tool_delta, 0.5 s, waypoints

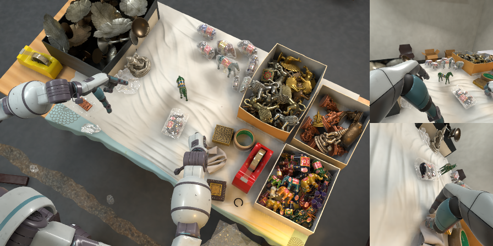R 21 1657 568, 37 93 6, -22 3 97, 7, tips 22 38 154, 23 77 155, 9 54 93. L -343 1455 741, 51 85 -15, -48 14 -87, 79, tips 21 9 153, 22 -127 154, 8 -54 93. Camera 1680, -4 92 39, 100 4 0

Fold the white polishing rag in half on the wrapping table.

R498500502501500500493t500510500i502489500m500500499 L500499501500499501479t500488500i500521501m500500501
